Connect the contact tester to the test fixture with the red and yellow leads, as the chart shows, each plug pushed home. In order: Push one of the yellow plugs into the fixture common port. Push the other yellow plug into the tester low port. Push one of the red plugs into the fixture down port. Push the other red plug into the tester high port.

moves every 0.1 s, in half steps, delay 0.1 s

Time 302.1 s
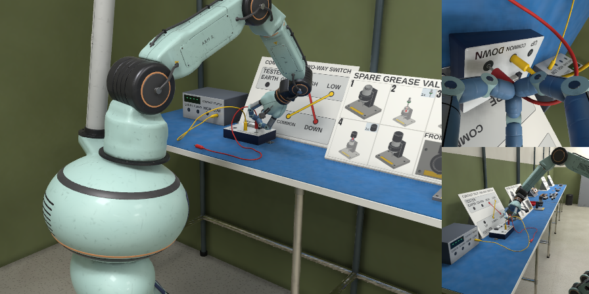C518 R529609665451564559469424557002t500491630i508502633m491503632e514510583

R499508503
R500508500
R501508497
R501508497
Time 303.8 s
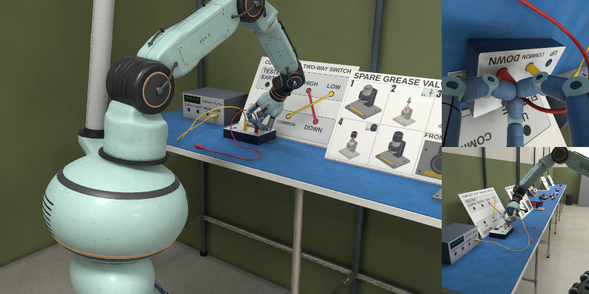C518 R529613665460578548460438568002t500492629i508504633m491505632e510508585

R501500502500500500500
hold
hold
hold
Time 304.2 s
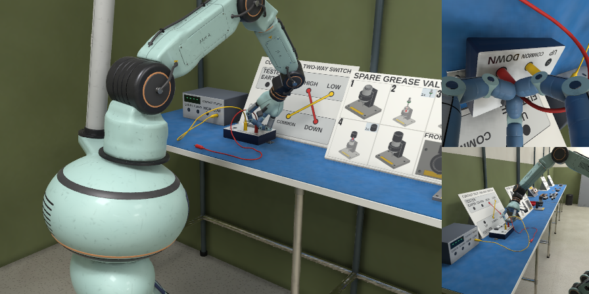C518 R529613665460578548460438567002t500492630i508503633m491504632e510508585

hold
R502502499
R502500499
R502498499m509496494
Rt500502499
R502498499
hold
Rm510496494
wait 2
Rt500498500i494499495m504499496
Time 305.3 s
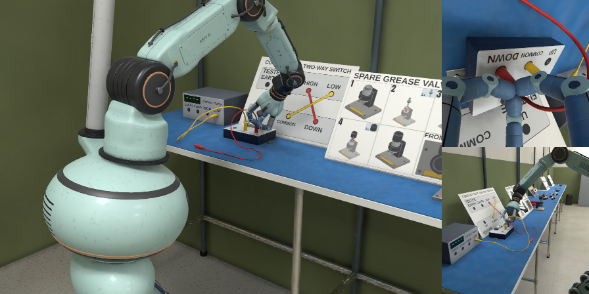C518 R529612665460578548460438567001t500491630i508502633m491503633e510507585

Rt500491502i504505498m495504499
Rt500486504i511509499m489508500
Rt500488502i512510500m488509501
Ri509506501m492506501
Rt500498499m497502500
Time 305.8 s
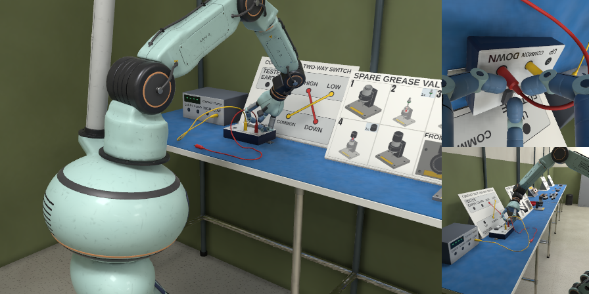C518 R530612665460578548460438568029t500477633i519511632m481511633e510507585

hold
R499500498
hold
R501498497
hold
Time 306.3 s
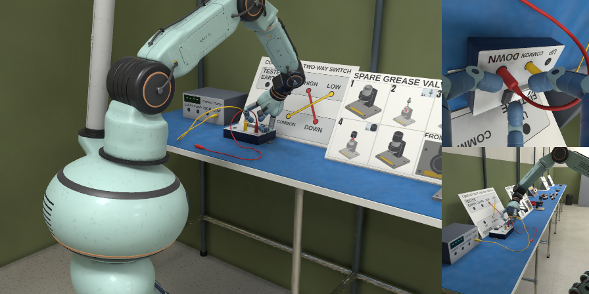C518 R530612665460578548460438567030t500477632i520512633m480511632e510507585

R503498497
R508492493
R512484487
R516478479
